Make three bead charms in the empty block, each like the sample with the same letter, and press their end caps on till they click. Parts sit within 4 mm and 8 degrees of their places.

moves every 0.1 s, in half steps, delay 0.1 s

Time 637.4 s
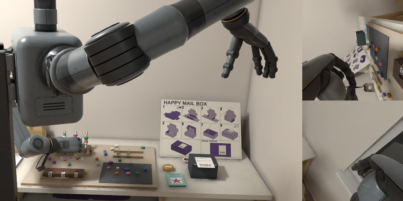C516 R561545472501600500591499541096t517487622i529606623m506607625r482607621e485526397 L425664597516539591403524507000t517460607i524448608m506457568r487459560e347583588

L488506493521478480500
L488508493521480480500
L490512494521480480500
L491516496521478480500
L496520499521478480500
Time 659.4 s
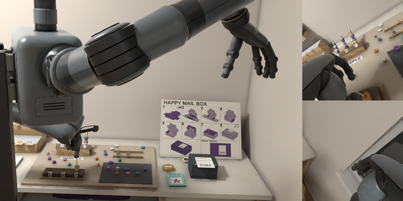C516 R561545472501600500591499541096t517487622i529606623m506607625r482607621e485526397 L425667598500600500528500404014t517475607i526433609m506456574r487460566e347593563

L538502579503520510500
L539520586503522510500
L539530586503522508500e535516563
L536532583503522508500e537512564
L537532581502520507500e539512558
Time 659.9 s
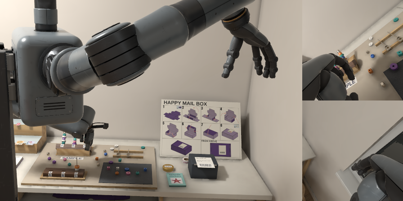C516 R561545472501600500591499541096t517487622i529606623m506607625r482607621e485526397 L435672620491600503508504400014t517475607i526433609m506456575r487460567e356599579

L537532581502520507500
L538532584503522508500
L538534584503522508500
L534540578503522508500
L529546567503522508500
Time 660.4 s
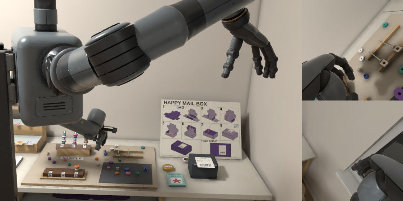C516 R561545472501600500591499541096t517487622i529606623m506607625r482607621e485526397 L445682643484598507487505401014t517475607i526433609m506456575r487460567e368601592

L521544545502518505500
L512538524501512503500e526504517
L503522508
hold
L499502497500500500500
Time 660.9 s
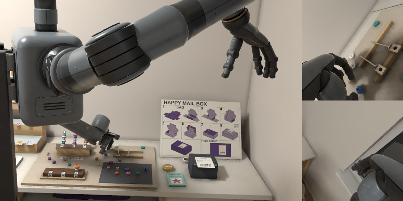C516 R561545472501600500591499541096t517487622i529606623m506607625r482607621e485526397 L448690650482598510478506403014t517475607i526433609m506456575r487460567e374603596

hold
L501502498
L500512500
L498524499t500497500i500503500
L498528499t500495500i500505500
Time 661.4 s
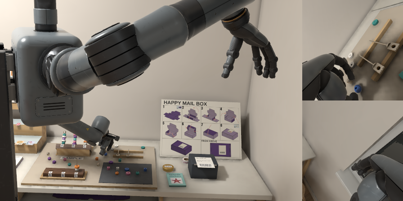C516 R561545472501600500591499541096t517487622i529606623m506607625r482607621e485526397 L447692650482598510478505403013t517475607i526433609m506456575r487460567e376604596

L500524500i500505500
L500512500i500505500
L498506499i499505500
Lt500498500
Li499505500
